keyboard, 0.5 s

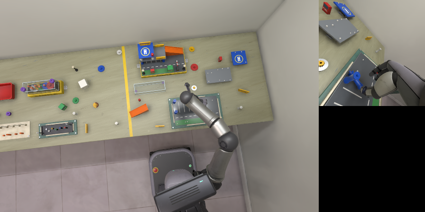R 232 1243 219, 0 100 -1, 99 0 -11, 20, tips 13 16 105, 13 62 105, 5 36 63, -8 34 56. Base. Camera 1319, 0 99 16, 100 0 0

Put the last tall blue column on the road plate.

> f15 w2 e4
